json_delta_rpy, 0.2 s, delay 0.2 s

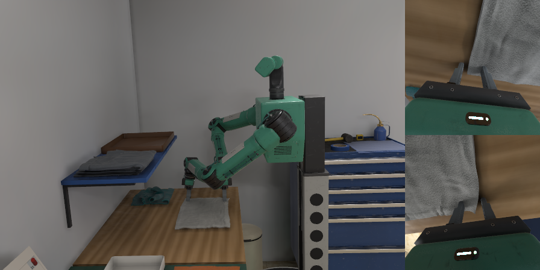R 337 -163 15, 0 1 -100, -1 -100 -1, 41. L 548 -180 16, 14 1 -99, 1 100 2, 42. Base. Camera 307 1869 753, 7 -98 -18, -100 -6 -5

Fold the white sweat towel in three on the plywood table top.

{"right": {"position": {"x": -0.1, "y": 0.0, "z": 0.0}, "rotation": {"roll": 0.1, "pitch": -0.3, "yaw": 0.0}, "grip": 0.32}, "left": {"position": {"x": -0.1, "y": 0.1, "z": -0.8}, "grip": 0.34}}
